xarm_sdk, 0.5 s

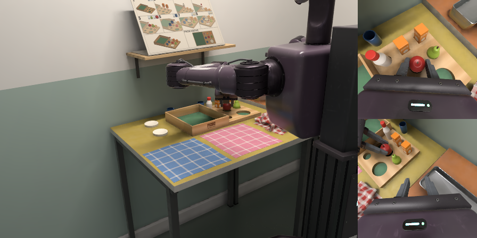R 657 -203 117, 32 56 -76, 87 -49 0, 41. L 625 21 52, 56 -32 -77, -49 -87 0, 42. Base. Camera -700 697 539, 89 -28 -35, -31 -95 -6
right.set_servo_cartesian([657.0, -202.5, 116.8, 179.7, -40.2, 61.1])
right.set_gripper_position(315)
left.set_servo_cartesian([625.2, 20.9, 51.8, 180.0, -40.0, -29.3])
left.set_gripper_position(324)
base.move(0.0, 0.0, 0.0)

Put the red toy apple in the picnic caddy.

right.set_servo_cartesian([657.1, -202.5, 116.8, 179.6, -40.1, 61.1])
left.set_servo_cartesian([625.3, 22.2, 40.8, 179.9, -40.1, -29.2])
left.set_gripper_position(305)
base.move(-0.2, 0.2, 0.0)
